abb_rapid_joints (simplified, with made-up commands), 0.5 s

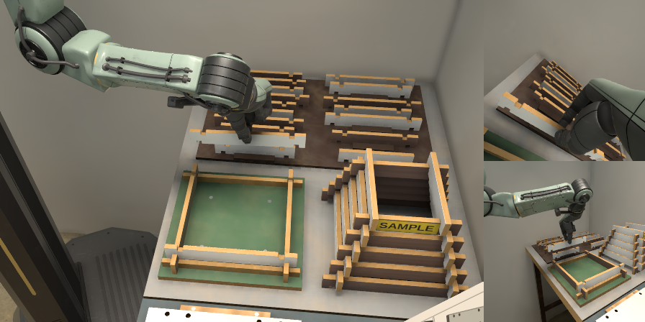R joints 47 -1 100 40 -101 -99, 412 -163 115, 11 -3 -99, 53 85 3, 0, tips 19 45 148, 22 68 150, 8 52 82, -14 49 73. Torso joints 835. Base. Camera 160 -864 818, 22 65 -73, 94 -34 -2
MoveAbsJ [46.6,-1.0,100.5,40.1,-101.3,-98.8], v10, fine, tool0;
g_MoveTo 0.0;
Set_thumb [19.3,44.6,148.3];
Set_index [22.0,67.5,150.2];
Set_middle [8.1,52.5,81.6];
Set_ring [-13.5,49.0,72.8];
Set_torso [834.9];
Set_base [0.0,0.0,0.0];

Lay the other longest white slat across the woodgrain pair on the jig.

MoveAbsJ [55.5,1.9,92.8,39.7,-104.1,-108.8], v150, fine, tool0;
Set_thumb [21.2,54.4,145.1];
Set_index [23.6,57.3,146.9];
Set_middle [8.2,53.6,76.3];
Set_ring [-13.6,51.0,67.3];
